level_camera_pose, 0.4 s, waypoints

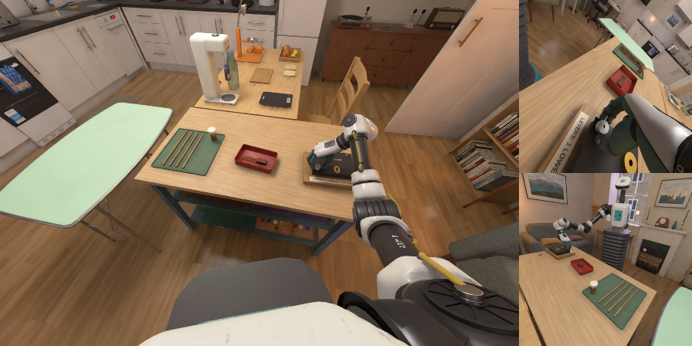R 260 586 486, 0 100 0, -99 0 15, 25, tips 15 27 124, 24 67 125, 6 68 125, -10 40 66, -22 40 59. Base. Head -9 50. Camera 1424, 0 80 61, 100 0 0
R565646371500600500401500515025t500500500i500500500m500500500r500500500l500500500 B500500500 E500500

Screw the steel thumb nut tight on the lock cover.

R565646371500600500400500491020i500497500m500494501
